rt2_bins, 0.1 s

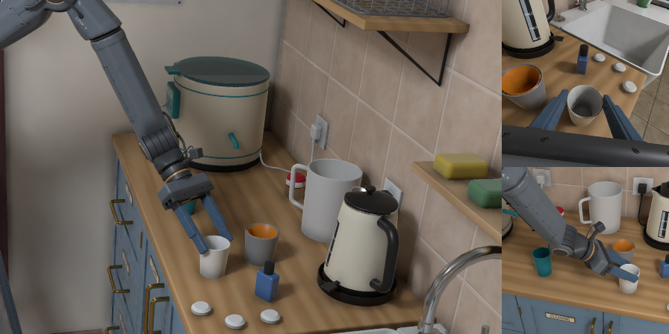R 752 84 79, 72 -27 -64, -35 -94 0, 69. Camera 1343 -1386 948, -31 87 -39, 92 37 10

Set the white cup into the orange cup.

0 128 128 139 128 128 128 127
